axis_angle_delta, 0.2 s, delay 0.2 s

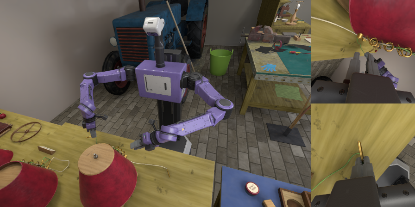R 560 -272 74, 12 -8 -99, -73 -68 -3, 5. L 594 50 142, 23 -82 -52, 46 -38 80, 17. Base. Camera 990 383 787, -72 -34 -61, -37 92 -8

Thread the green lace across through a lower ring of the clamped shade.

right position: 1.1 5.8 2.3; rotation: -0.24 -0.24 0.94 38.7; gripper: 0.0
left position: 0.2 0.1 -1.4; rotation: -0.91 0.11 0.40 29.5
base: 0.0 0.0 0.0
